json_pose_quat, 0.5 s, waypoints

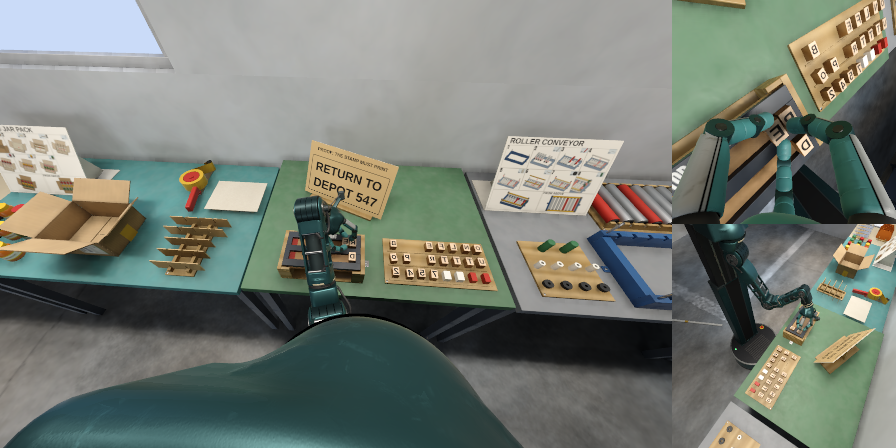R 491 92 932, 11 -53 -84, -76 -59 27, 24, tips 0 -23 152, 11 6 148, -22 13 151. Base. Camera 101 21 1554, 57 16 -81, 27 -96 0
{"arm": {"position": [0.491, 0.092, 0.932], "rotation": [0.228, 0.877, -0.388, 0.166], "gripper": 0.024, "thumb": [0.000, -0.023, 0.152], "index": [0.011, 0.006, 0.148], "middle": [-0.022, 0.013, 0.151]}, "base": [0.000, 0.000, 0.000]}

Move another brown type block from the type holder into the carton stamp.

{"arm": {"position": [0.491, 0.089, 0.928], "gripper": 0.021, "thumb": [0.000, -0.022, 0.151], "index": [0.011, 0.006, 0.147], "middle": [-0.021, 0.012, 0.151]}}
